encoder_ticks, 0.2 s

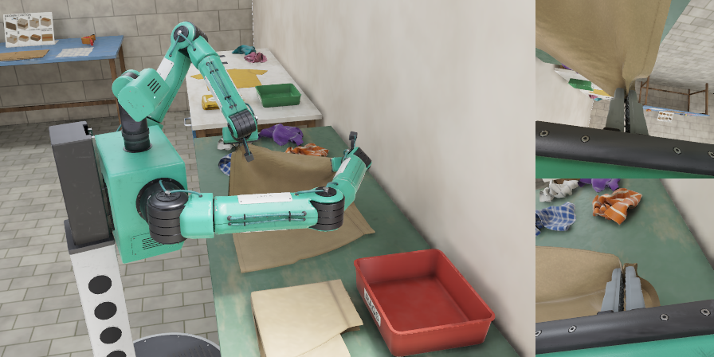R joints 88 19 -92 66 -47 37 -53, 770 71 167, 22 85 -48, 97 -25 1, 4. L joints 145 10 -121 122 118 -104 -19, 412 155 293, 19 76 -62, -97 24 0, 3. Torso joints 547. Base. Camera -129 -1387 968, 35 83 -45, 92 -40 -3
3047,2267,1001,2804,1514,2465,1448,4,3696,2160,675,3439,3388,868,1833,3,547,0,0,2048

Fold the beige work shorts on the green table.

3047,2268,1001,2805,1514,2464,1449,0,3696,2160,675,3439,3389,868,1834,1,547,0,0,2048
